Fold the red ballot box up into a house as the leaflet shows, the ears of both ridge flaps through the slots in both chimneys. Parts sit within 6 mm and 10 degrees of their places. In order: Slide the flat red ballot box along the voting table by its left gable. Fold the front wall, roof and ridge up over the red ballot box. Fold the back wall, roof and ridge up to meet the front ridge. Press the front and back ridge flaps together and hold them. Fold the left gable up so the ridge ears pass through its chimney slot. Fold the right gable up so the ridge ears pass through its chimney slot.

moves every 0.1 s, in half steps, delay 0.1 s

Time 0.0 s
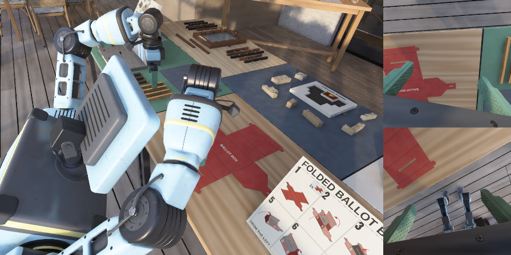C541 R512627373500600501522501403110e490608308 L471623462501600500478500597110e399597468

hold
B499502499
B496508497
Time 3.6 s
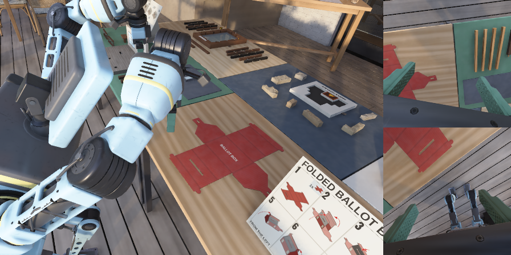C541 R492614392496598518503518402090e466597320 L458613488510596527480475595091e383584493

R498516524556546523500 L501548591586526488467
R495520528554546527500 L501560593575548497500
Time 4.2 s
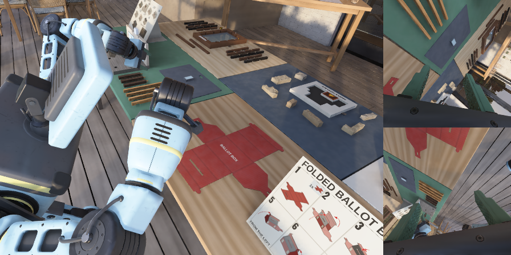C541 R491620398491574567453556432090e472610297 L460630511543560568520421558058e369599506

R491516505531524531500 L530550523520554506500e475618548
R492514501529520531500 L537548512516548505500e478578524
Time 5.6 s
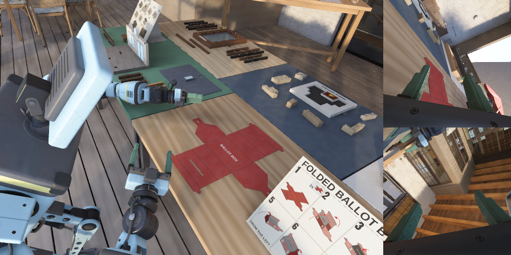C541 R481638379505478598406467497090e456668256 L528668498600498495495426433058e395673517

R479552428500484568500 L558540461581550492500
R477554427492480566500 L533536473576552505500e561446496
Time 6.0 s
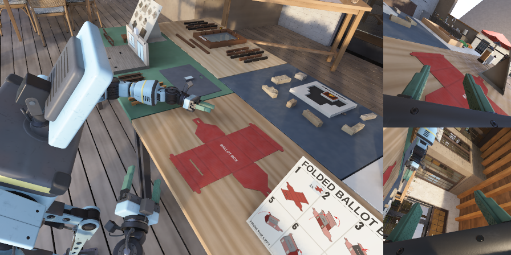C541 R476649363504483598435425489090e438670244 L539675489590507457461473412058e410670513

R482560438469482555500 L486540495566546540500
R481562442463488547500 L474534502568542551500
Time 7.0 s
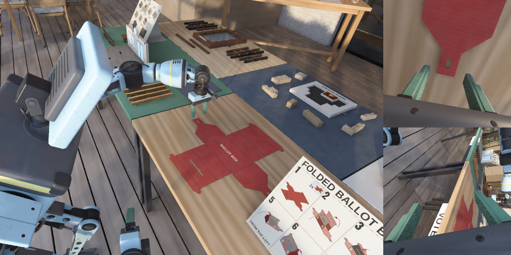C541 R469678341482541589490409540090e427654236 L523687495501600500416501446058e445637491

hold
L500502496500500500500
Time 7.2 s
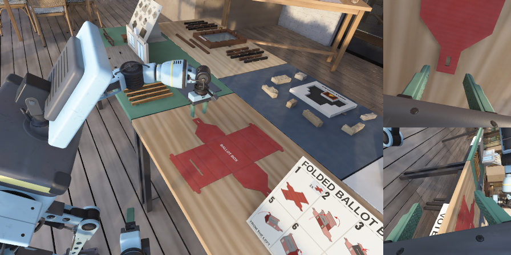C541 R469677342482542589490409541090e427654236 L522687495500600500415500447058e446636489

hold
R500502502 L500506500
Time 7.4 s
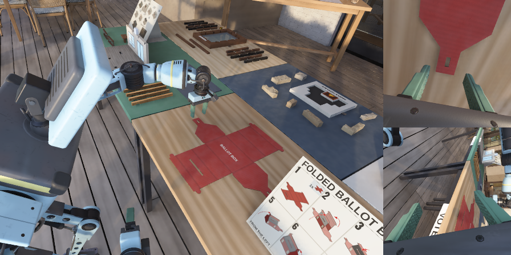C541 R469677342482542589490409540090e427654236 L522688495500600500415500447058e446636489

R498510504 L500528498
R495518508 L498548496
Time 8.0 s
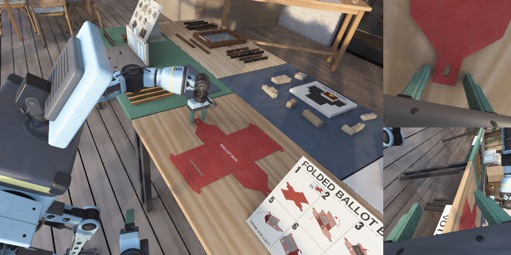C541 R468682344482542589490409540090e427655236 L522697494500600500415500447058e445641490

R495522508
R495520508 L494506497
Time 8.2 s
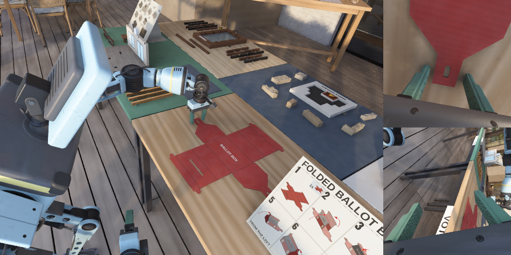C541 R467685344482541589490409540090e428656236 L523697494501600500415501447053e445641491

R495520508 L471498485e475486528
R495520508 L446492475e455476548
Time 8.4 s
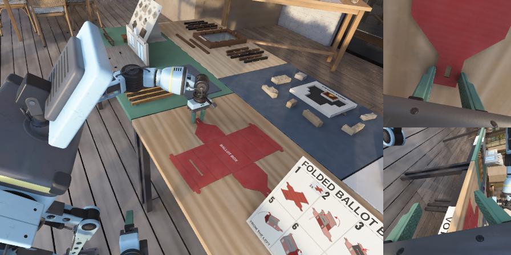C541 R467687345482541589490409540090e428657236 L522698494501600500416501447039e445641491

R493518507 L427492467
R495516508 L415494460
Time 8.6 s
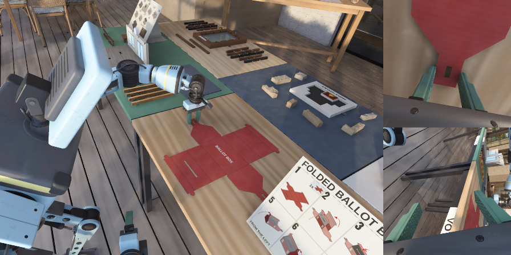C541 R466689346482541589490409540090e428658237 L515697491500600501415501447039e440638496

R495516508 L408496455
R495518508 L402496453
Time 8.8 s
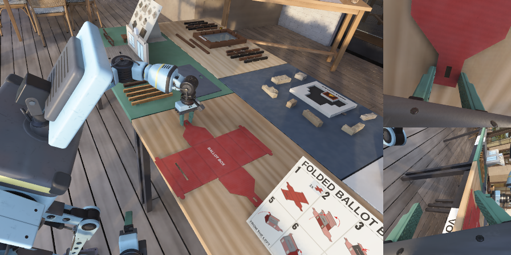C541 R466691347482541589490409540090e429659237 L505697486500600501415501447039e432637503

R495518510 L398498450
R495518510 L398498452
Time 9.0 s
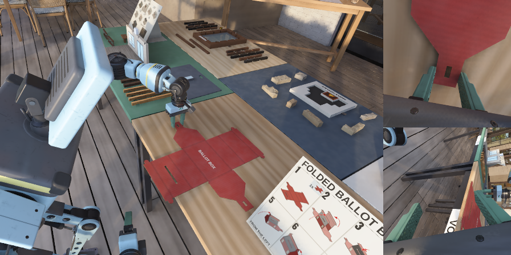C541 R465693348482541589490409540090e429660237 L495697481500600501415501447039e425637508

R493518507e506500503 L398498452e441498533
R493516507 L400496452e443498525
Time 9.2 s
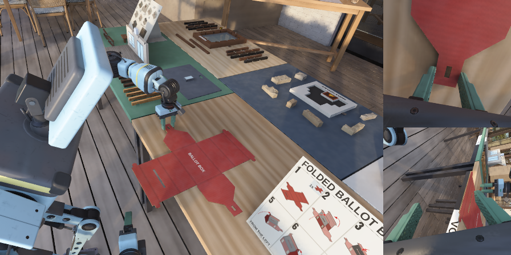C541 R465695349482541589490409540090e430661238 L484697476500600500415500447039e418637513

R495516508 L414500458e456504518
R495518510 L435504468e469504511
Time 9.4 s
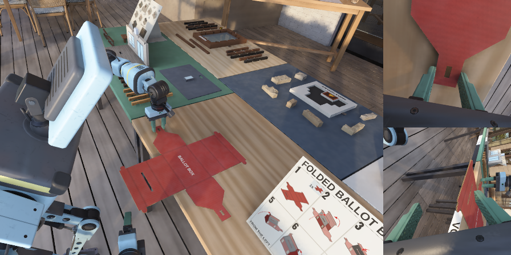C541 R464697350482541589490409540090e431661238 L471697470500600500415500447039e409637516

R497512506 L461504482
hold
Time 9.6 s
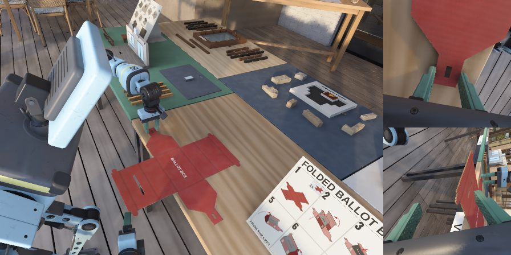C541 R463699351482541589490409540090e431662238 L467697468500600500415500447039e408637517

hold
hold
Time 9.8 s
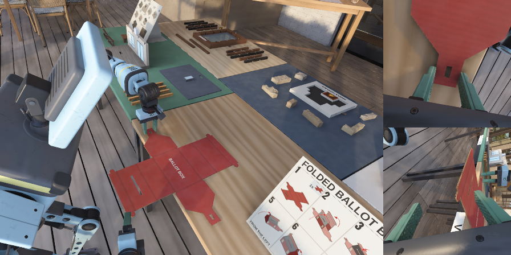C541 R463699351482541589490409540090e431662238 L466697468500600500415500447039e407637517

R486502539516500503500 L500498500500500500526
R475502576531500509470
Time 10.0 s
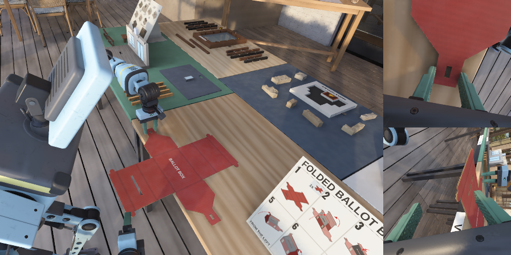C541 R463699351482540590490409539090e431662238 L466697468500600500415500447039e407637517

R475500578537500512500 L502498500
R482496563537500510500 L502492500498500500530
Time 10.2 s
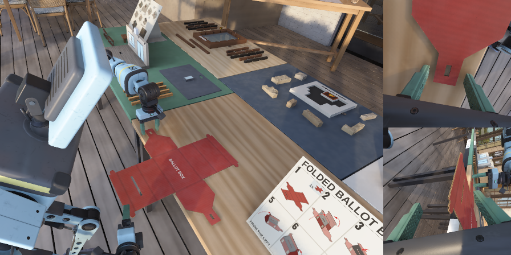C541 R460699361480527594494404526081e434669241 L466697468500600500415500447065e407637517

R488492547537500510500 L500476496490492499500
R491490533535500509470 L503460494480482496500
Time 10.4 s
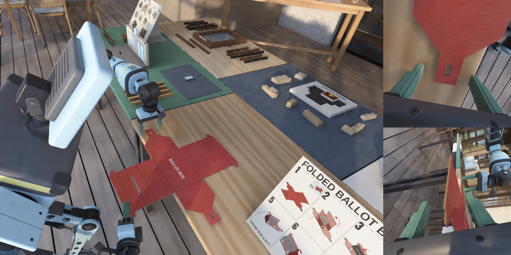C541 R458698368479509597498400509060e435681246 L466695468500600497417498445090e406637518

R494494520522502506500 L513454493470470495500
R497498510508502503460 L527456494462464496500
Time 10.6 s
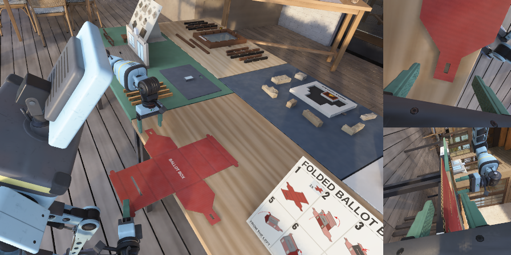C541 R457698370479500598501400501040e434684248 L467691467502599490420495440089e404637518

R500500504500500500468 L545458496458462496500
L563458496456460494500
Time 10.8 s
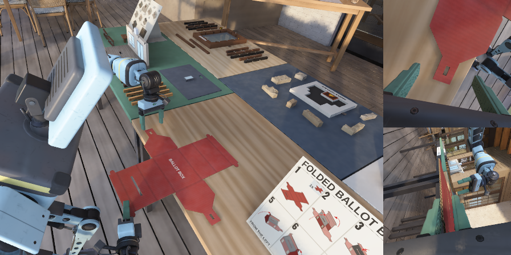C541 R457697371480499598501400499011e434686249 L470686467506597475430486430089e401638519

R502510500503500494500 L577458497456460494500
R502522498507500489500 L582462500458460494500
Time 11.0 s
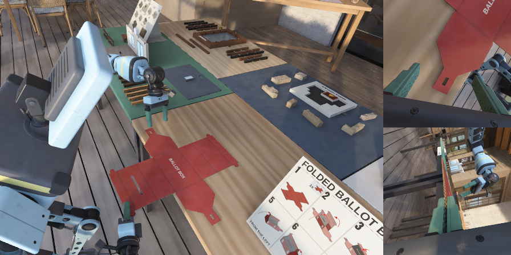C541 R457698371480500598500400500003e434686249 L478681466513591461440475423089e400638519

R504532498512500483500 L584464502458460494500e515498495
R506538501514500477500 L582466502458462494500
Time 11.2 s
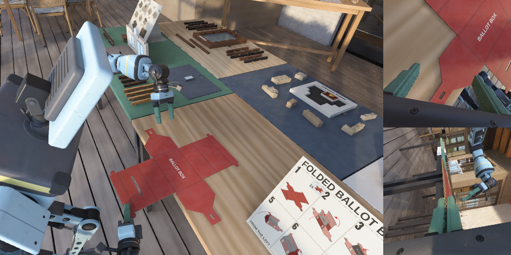C541 R458701371479498598495400496003e433688250 L487677466521584449452464420089e402639519

R508540501514500475500 L578468503459462492500
R510540501514500475500 L574470503459460492500
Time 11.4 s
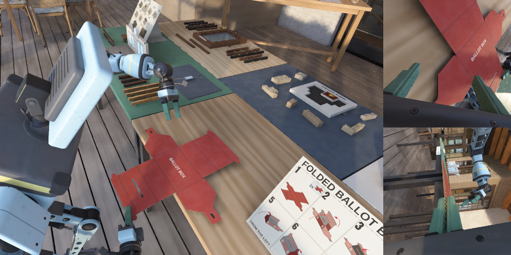C541 R458705371479494598486401491003e431693252 L496673466530574440462452421089e404639518

R512540503514500475500 L574470505456460494500
R512538505514500475500 L574472505456460494500
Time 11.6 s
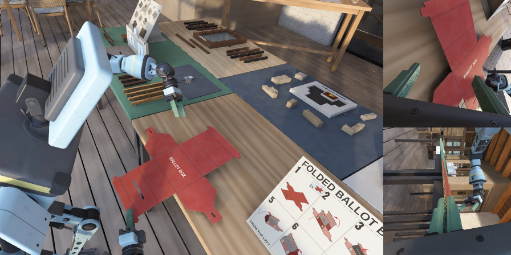C541 R460710371477490597474405485003e429699256 L506669467544560434475437426089e406641518

R512532505512500479500 L574480507458460494500
R510524505509502485500 L568484506460462494500
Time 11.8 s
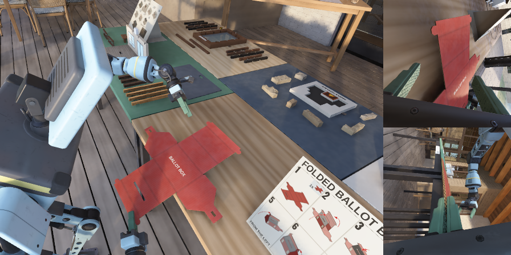C541 R461713372477488597467407481003e429701257 L512667467553551432482429432089e406642518

R504514504 L562494508466468495500
L552504507474476496500
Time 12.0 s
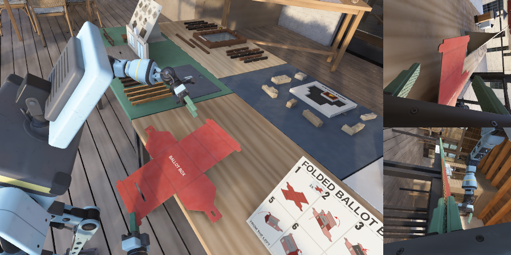C541 R462716372477487596463410479003e428704260 L519665468562541433489420441089e408644517

R500500500500500500500 L530506505486486497500
L510502501
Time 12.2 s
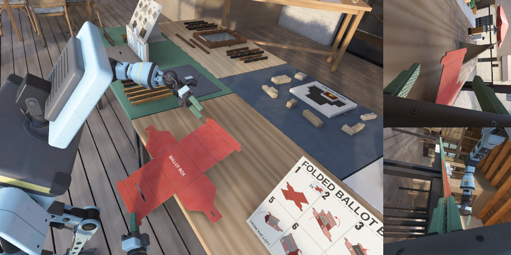C541 R461716372477487596463410479003e428705260 L524666469568534435493415448089e410647517

hold
hold
L527516474487506493500
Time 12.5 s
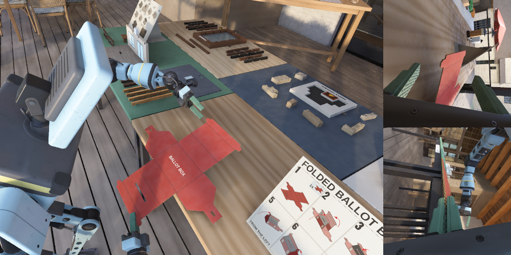C541 R461716372477487596463410479003e428705260 L525666469569534436493415448089e410647517

L553530451475512486470
L557530447471516483500
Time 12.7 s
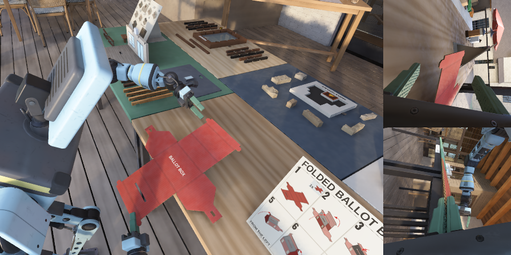C541 R461716372477487596463410479003e428704260 L526667467568530433490413451089e413649516

L542512456470514481500e556566461
L527500466470514481500e540556464
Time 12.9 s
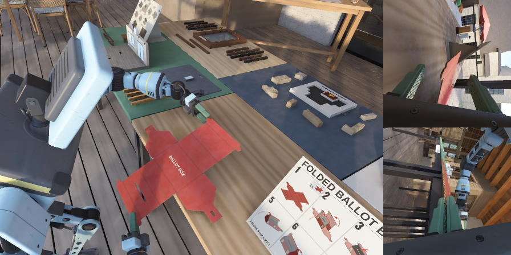C541 R462716372477487596463410479003e428705260 L533671461565518426482409462067e420658511

L519494474472512481471
L512494483483508488500
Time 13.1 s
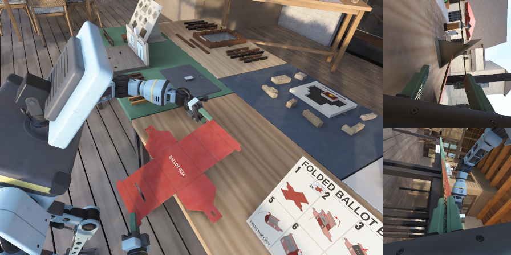C541 R461716372477487596463410479003e428704260 L536671457562505422474407473059e425664507

L505496490
hold
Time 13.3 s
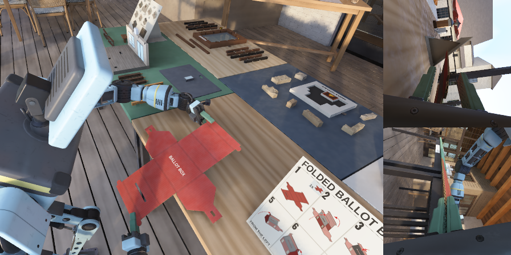C541 R462716372477487596463410479003e428704260 L538670455559497419469407481032e428668504

L500500498
hold
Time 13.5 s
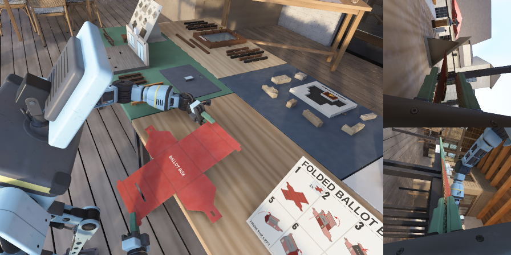C541 R461716372477487596463410479003e428704260 L538670454559496419469407481030e428668504

L500500500500500500470
hold
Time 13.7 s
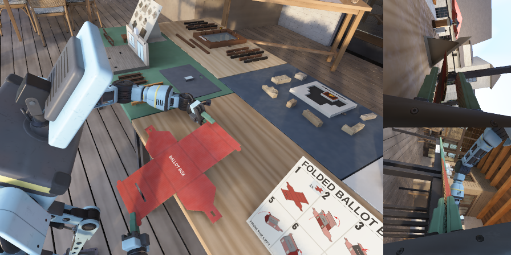C541 R461716372477487596463410479003e428704260 L538670454559496419469407481030e428668504

hold
hold
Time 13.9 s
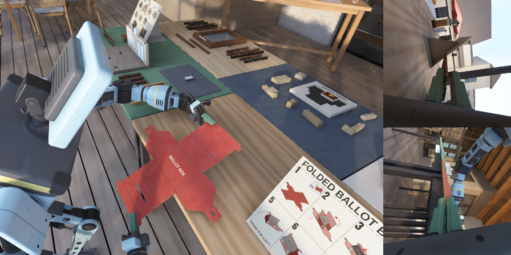C541 R461716372477487596463410479003e428704260 L538670454559496419469407481005e428668504

hold
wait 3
R502470500491500513500 L500494500505500492500
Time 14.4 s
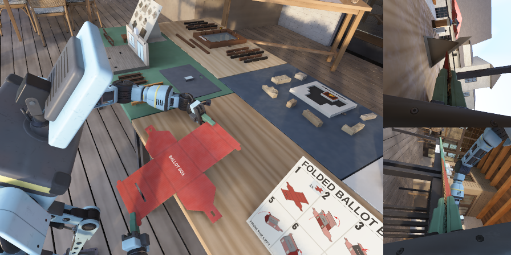C541 R461716372477487596463410479003e428704260 L538670454559496419468407481003e428668504

R504440502483500529500 L498486498509500485500
R510426505481500532500 L497484494512500481500
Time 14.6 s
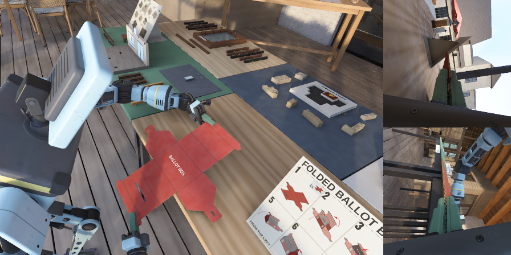C541 R461714372477488597466408481003e429703259 L538669455559496420467408480003e428668504

R513426509481502532500 L493488485514502481500
R517428512481502534500 L492492483514502481500
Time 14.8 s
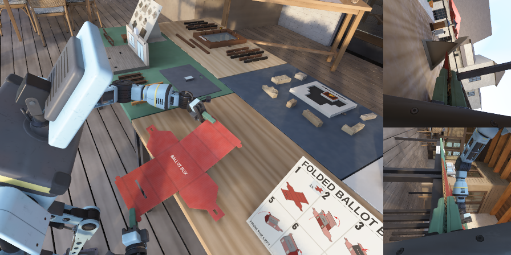C541 R462706372478493597478403488003e432697255 L538667455560495420460412475003e428667504

R519432514479502534500 L490492483512502481500
R517436514479500532500 L489490487512502479500
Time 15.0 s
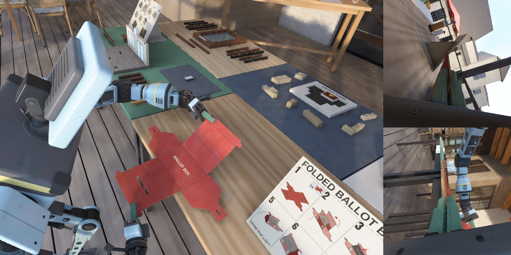C541 R463699373479497598491401495003e436691253 L537666454559495420454416470003e427667505

R517436512479500532500 L489492487514502479500
R519438512479500532500 L489494487514502479500
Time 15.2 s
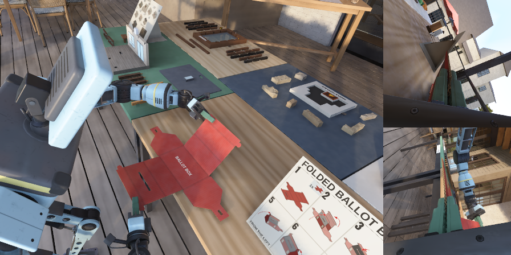C541 R465692374479502598504400503003e441685252 L536665454559495419447422467003e427668505

R523438514479500532500 L487494487514502477500
R525440516479500532500e549440513 L487496487514502475500
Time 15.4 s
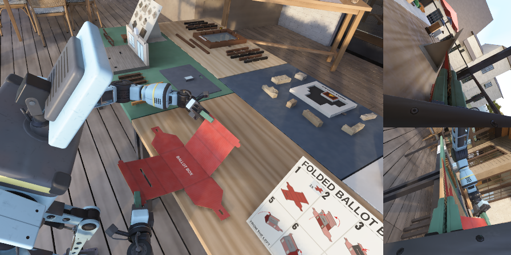C541 R467685375479507597516402510003e445679252 L535664453559494419441429462003e426668505

R530442521479500532500e550440519 L485502487514502475500
R534448525479500532500 L483504484517502473500
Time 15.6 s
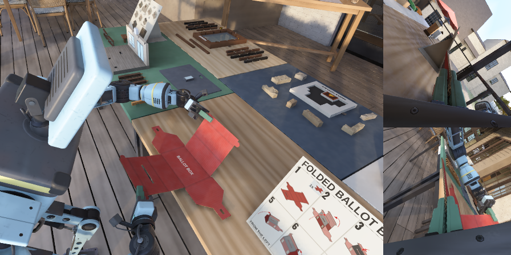C541 R469679376477512597528406518003e450672253 L534663452558494419435437458003e425669506

R536452525479502532500 L482506482517504471500
R534460525481502530500 L478506480519504470500
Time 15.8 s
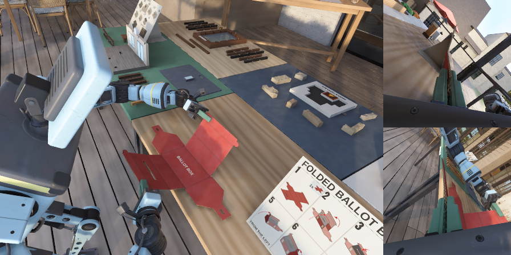C541 R472673378475516596539412525003e455666255 L533662451558493419429446454003e424670506

R532466523481502528500 L474506479519504468500
R528474519481502528500 L472504477519504468500
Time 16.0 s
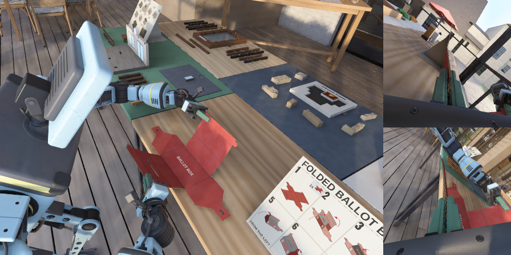C541 R476668381473520594550419532003e460662258 L531661450557493418424458451003e423670506

R527478517483500529500 L472504477519504468500
R525482516481502530500 L472504477519504468500
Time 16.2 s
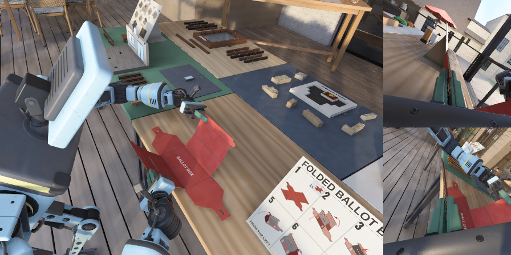C541 R478665382471524593558427537003e463658261 L529660449556492418420472448003e422672507

R523484516479502532500 L474504479517504471500e487508505
R523486514479500532500 L479506484512504479500
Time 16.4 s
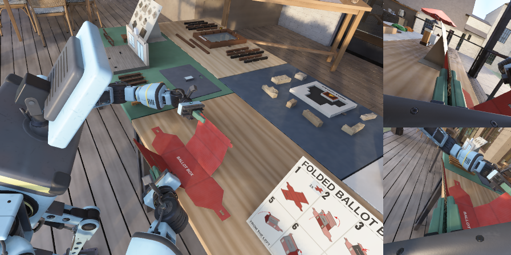C541 R481663384468527591566437542003e466655264 L526659447555492417417486446003e420673507

R523490514479500532500 L487508489507504487500
R521496512479502532500 L491512491503504492500
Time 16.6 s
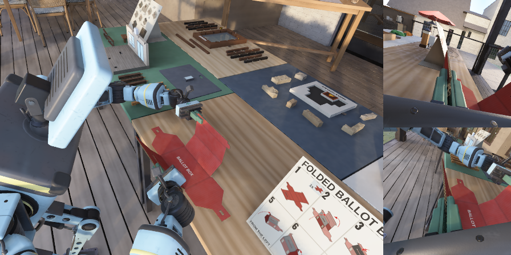C541 R483661385464530589573449546003e469652267 L524659445555492417416496446003e419672508

R521502512479502534500 L493514493500504496500
R521506512479502534500 L493516493500504498500
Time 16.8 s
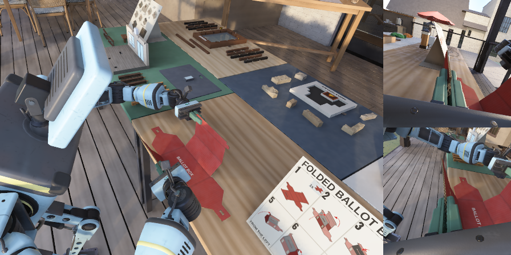C541 R485660386461532586578462550003e471649271 L523659445554492416416500445003e418673508

R521510512479502534500 L495518493
R523516514479502534500 L495518493498504500500
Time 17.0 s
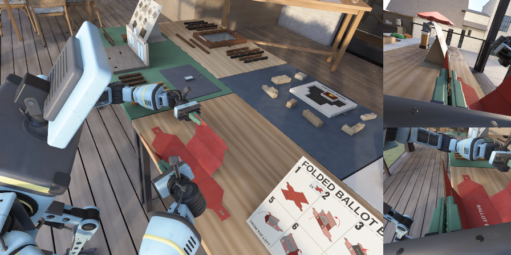C541 R486660387457533584582475552003e473648274 L522660444554492416416501445003e418674508

R527514517481502530500 L493516493498504500500
R534508521491502513500 L481506486
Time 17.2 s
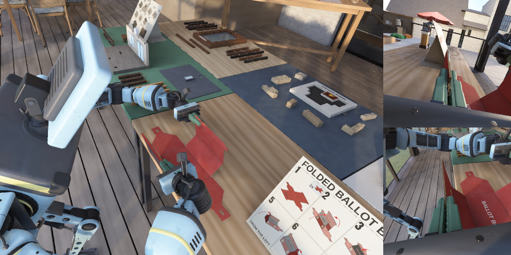C541 R488661389452534581584490554003e475646278 L522661444554492416416502445003e418674508

R542502524505502494500e515496536 L470496479498504502500
R538500524514502479500 L462490474496504504500
